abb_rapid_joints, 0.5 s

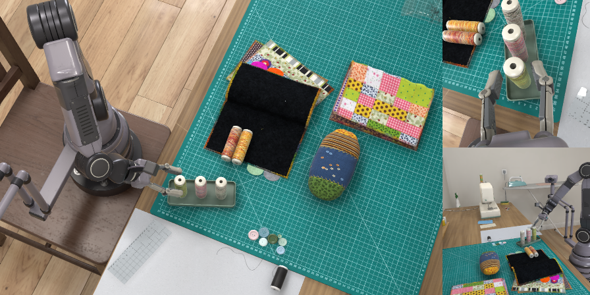R joints 51 -2 142 69 53 -128, 275 -104 81, 68 34 -65, 44 -90 -1, 37. Camera 586 -585 1550, -16 37 -92, 92 39 0
MoveAbsJ [51.2,-1.9,142.3,69.1,53.1,-128.4], vmax, fine, tool0;
g_MoveTo 37.2;

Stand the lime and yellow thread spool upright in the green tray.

MoveAbsJ [55.2,-12.8,133.6,56.5,65.1,-110.0], vmax, fine, tool0;
g_MoveTo 80.4;
